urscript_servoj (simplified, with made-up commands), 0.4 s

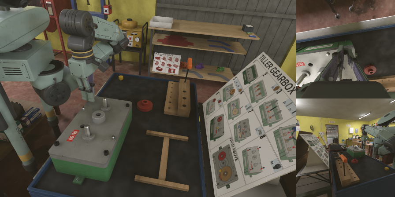R joints -43 110 38 131 39 110 -84, 406 -111 108, 1 1 -100, 40 92 1, 10. Torso joints 600. Base. Camera 558 -651 480, 9 81 -58, 100 -7 6
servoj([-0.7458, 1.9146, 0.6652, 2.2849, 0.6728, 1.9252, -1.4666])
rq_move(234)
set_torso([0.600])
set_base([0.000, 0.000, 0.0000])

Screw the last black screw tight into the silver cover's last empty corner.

servoj([-0.7253, 1.8930, 0.6611, 2.2884, 0.6845, 1.9336, -0.4871])
rq_move(254)
set_base([0.000, 0.000, 0.0002])
